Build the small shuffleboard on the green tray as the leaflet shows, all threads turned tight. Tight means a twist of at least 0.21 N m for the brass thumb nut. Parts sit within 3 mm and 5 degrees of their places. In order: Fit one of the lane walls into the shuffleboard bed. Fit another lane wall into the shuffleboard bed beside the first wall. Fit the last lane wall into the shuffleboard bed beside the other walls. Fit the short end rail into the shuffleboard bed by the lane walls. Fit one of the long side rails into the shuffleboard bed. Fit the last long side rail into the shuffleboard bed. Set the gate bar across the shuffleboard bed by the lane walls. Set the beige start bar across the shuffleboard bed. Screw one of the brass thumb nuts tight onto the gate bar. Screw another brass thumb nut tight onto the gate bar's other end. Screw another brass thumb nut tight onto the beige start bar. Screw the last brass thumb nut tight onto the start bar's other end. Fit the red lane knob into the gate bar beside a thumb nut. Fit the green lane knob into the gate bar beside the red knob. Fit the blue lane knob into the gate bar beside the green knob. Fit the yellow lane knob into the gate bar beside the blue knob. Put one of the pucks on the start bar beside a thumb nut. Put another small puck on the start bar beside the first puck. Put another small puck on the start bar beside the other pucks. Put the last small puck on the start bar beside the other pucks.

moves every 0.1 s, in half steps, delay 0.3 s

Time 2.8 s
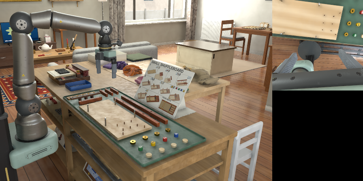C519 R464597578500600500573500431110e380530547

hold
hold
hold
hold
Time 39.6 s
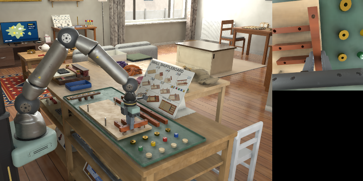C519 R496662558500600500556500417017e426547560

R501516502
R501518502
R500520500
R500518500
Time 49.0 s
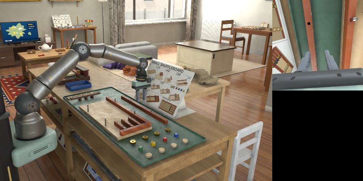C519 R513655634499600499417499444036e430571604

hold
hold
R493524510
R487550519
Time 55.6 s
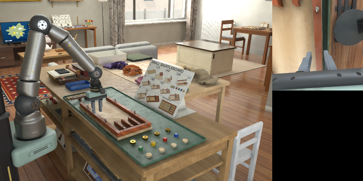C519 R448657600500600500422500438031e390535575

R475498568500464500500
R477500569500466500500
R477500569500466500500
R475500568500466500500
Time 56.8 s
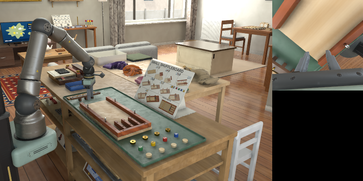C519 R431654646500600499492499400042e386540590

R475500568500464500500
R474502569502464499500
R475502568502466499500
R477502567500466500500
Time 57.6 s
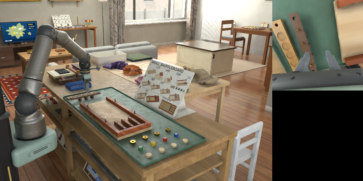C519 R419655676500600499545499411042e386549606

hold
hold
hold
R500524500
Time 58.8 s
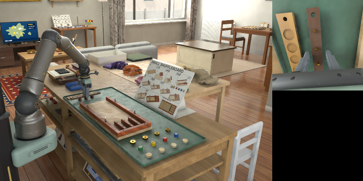C519 R416666684500600500556500417042e388557615

R500500500500500500470
hold
hold
hold
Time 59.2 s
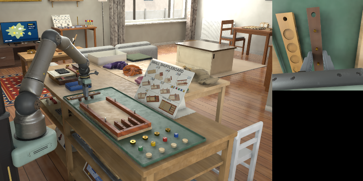C519 R416666684500600500556500417025e388557615

R504470492
R513442481
R530438456
R546454434
R556468417
R558482413
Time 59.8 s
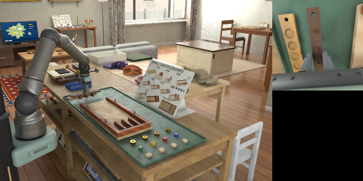C519 R418660682500600500556500417025e388553611

R558494413
R559498412
R559500412
R559500412
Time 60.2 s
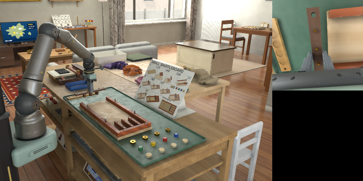C519 R430652665500600500556500417025e391545599

R558500413
R558498413
R559500412
R559500412
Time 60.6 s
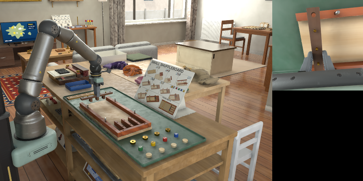C519 R443652645500600500556500417025e395541589

R559500412
R560498413
R559500412
R558500413
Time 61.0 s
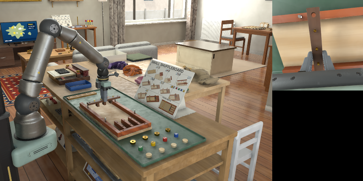C519 R457652626500600500556500417025e399539582

R558502413
R557504416
R549508429
R535510447
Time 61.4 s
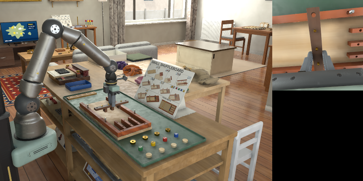C519 R470652606500600500556500417025e404539576

R519506471
R506502491
hold
hold
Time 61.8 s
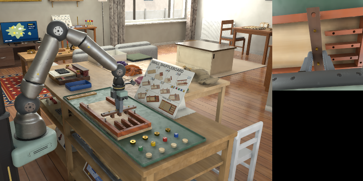C519 R481654590500600500556500417025e411541573

R501504502
R502510503
R501516502
R500516500
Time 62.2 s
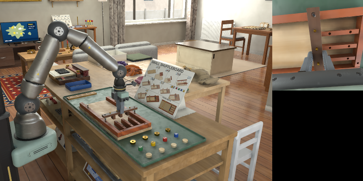C519 R482654589500600500556500417025e411541573

hold
hold
hold
R500512500
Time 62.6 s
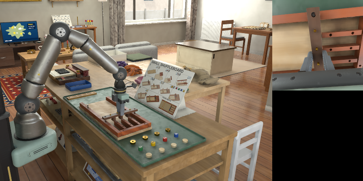C519 R482658589500600500556500417025e413542573

R500522500
R500522500
R500516500
hold
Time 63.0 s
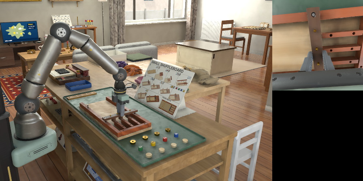C519 R482659589500600500556500417025e414543574

hold
R500504500500500500512
hold
R500502500
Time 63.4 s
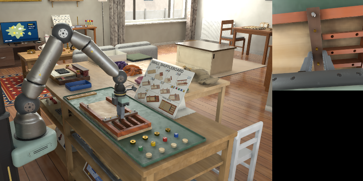C519 R482662590500600500556500417025e415544575

hold
hold
hold
R498472504
R492446513
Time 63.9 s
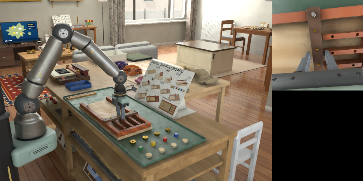C519 R482662590500600500556500417037e416544575

R471456541
R452480573500500500512
R442492587
R442496587
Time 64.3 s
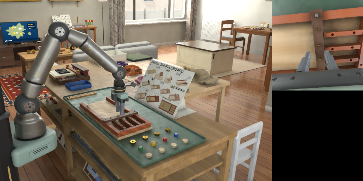C519 R481655592500600500556500417037e412542574

R444498586
R442500587
R441502585
R443502584
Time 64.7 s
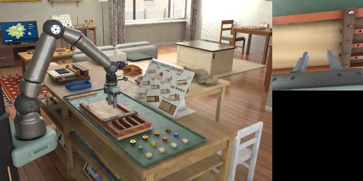C519 R468653611500600500556500417049e404540577

R442500587e477506537
R442500587
R442500587
R444500586
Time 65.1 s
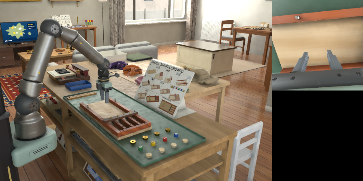C519 R454654630500600500556500417049e399540583

R442500587
R442500587
R442500587
R441500585
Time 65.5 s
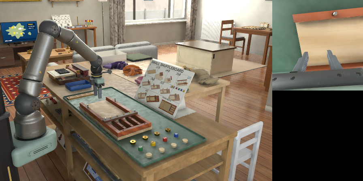C519 R441653649500600500556500417049e395542591

R441500585
R444502586
R444504586
R443506584
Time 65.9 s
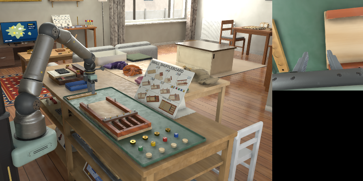C519 R428653668500600500556500417049e391546600

R443514584
R448524578
R461536558
R476540538
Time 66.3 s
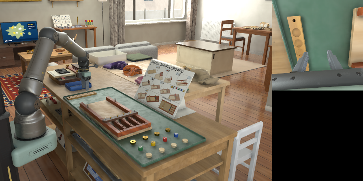C519 R415654687500600500556500417049e386553611

R490526517
R498508504
hold
hold
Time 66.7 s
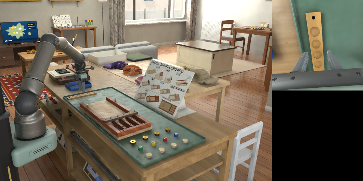C519 R407662699500600500556500417049e384562621

R499524498
R498548497
R499548498
R499532498
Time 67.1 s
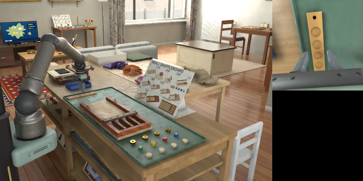C519 R407663699500600500556500417049e384562621

R499518498
hold
hold
R500498500500500500460
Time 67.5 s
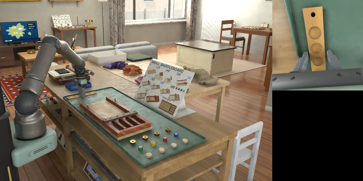C519 R406672698500600500556500417049e384566624

R500500500498500501460
R500500500500500500460
R500500500500500500490
R500500500500500500490
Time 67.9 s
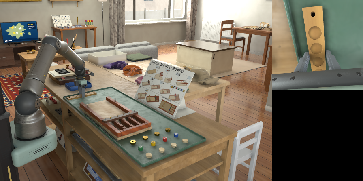C519 R406672698500600500556500417039e384566624

R501500502500500500490
R500500500
hold
hold
hold
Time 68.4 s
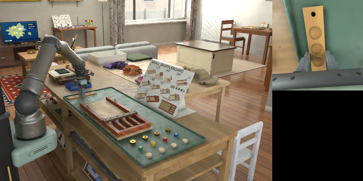C519 R407672698500600500556500417039e384566624

hold
R502468496
R507436490
R523422468
R538430447
R549446429
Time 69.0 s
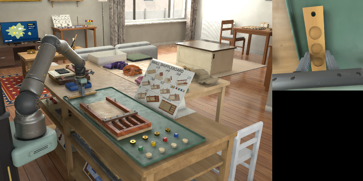C519 R407667698500600500556500417039e384565623

R554468418
R558484413
R559492412
R560498413
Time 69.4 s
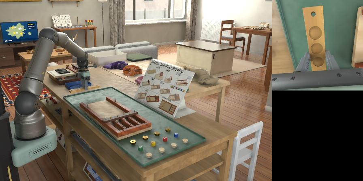C519 R416654685500600500556500417039e386554612

R561500411
R561500411
R559500412
R560502413
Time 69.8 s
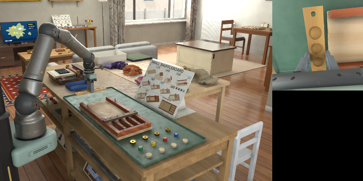C519 R430653665500600500556500417039e390546600

R559502415
R548508427
R537510446
R521508472
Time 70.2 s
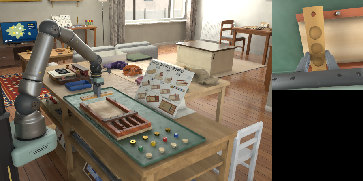C519 R444653646500600500556500417039e395542591

R506502491
hold
hold
R501504502
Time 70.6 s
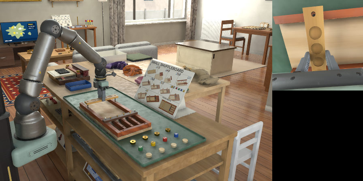C519 R450654636500600500556500417039e398541587

R501510502
R500514500
R500514500
R500508500
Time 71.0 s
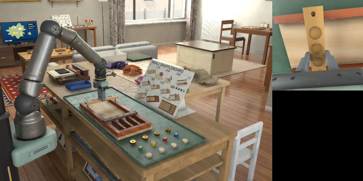C519 R450655636500600500556500417039e398541587

hold
hold
hold
R500512500
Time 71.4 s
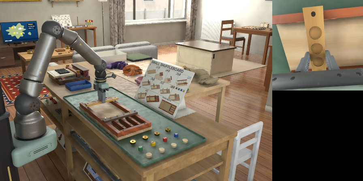C519 R450658636500600500556500417039e399542588

R500522500
R500522500
R500516500
R498508501
hold
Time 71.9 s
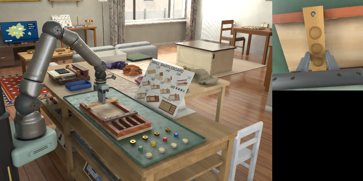C519 R450660636500600500556500417039e400543589

hold
R500502500498500501512
hold
hold
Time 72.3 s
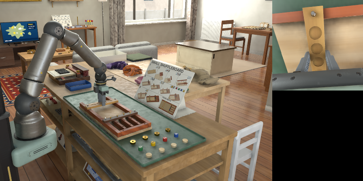C519 R450662636500600500556500417039e400543590

hold
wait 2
R502472496500498500500
R511446487500492500500
R531456457502472499500
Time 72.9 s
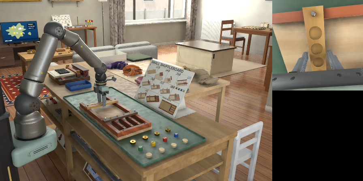C519 R450662636499600499556500417051e401543591

R551482430501456502493
R560492416501448502500
R560496413500446500500
R560498413499446498500
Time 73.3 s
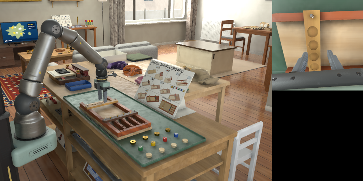C519 R454654632500600499564500423051e399540585

R562500415500446500500
R562500415500446500500
R560500416500446500500
R560500416500446500500
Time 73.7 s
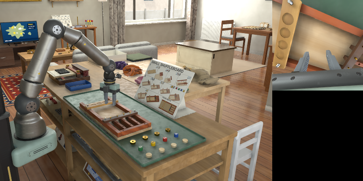C519 R467653613500600500589500455044e405540576

R562500415499446498500
R559502415499446498500e531512472
R559500415500446500500
R560500416500446500500
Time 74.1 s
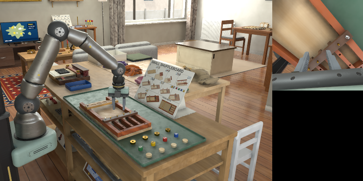C519 R481653594499600500600501496044e413541569

R562500415502448499500
R560502416500448500500
R560506416500446500500
R558514417500448500500
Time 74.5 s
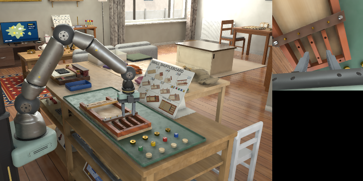C519 R495653575499600500593501537044e421544561

R555522422500452497500
R540536443500462497500
R526540464500476500500
R513528483
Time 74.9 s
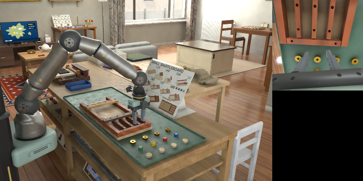C519 R509655556499600500571501571044e431551552

R504508495499498498500
hold
R501500502500500500500
hold
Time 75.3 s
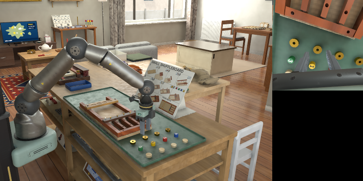C519 R515662547499600500555500583044e438557546

R498500501
R498504501
R500526500
R500546500
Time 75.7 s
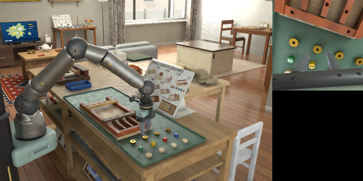C519 R515662547500600500555500584044e438557546

R500546500
R500532500
R500518500
hold
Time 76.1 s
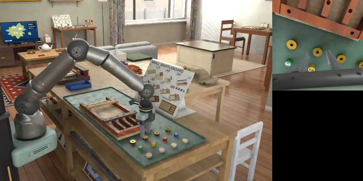C519 R515668547499600500555501584044e440559546

R500500500502500499500
R500500500502500499460
R500500500500500500460
R500500500500500500468
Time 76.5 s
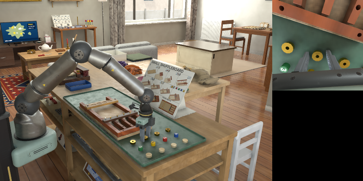C519 R515672547500600500555500584044e442561546

hold
hold
hold
hold
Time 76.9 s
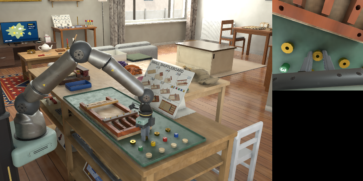C519 R515672547500600500555500584025e442561546

hold
R500466503500498500500
R498432507500496500500
R494412519500488500500
R492410536498476501500
R487420559500460500500
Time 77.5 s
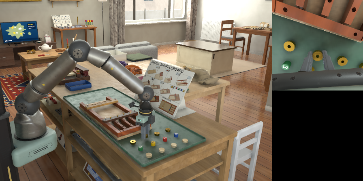C519 R515667548500600500554499584025e441559545

R482436577500448500500
R480458591500440500500
R479478600500434500500
R476492602501432502500
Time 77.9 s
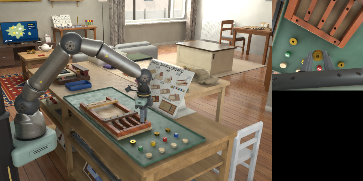C519 R513649558500600500532500595025e432551548

R476500602501432502500e506504508
R476504599500434500500e523518478
R479504593500438500500e539532452
R482506580500446500500e546542451
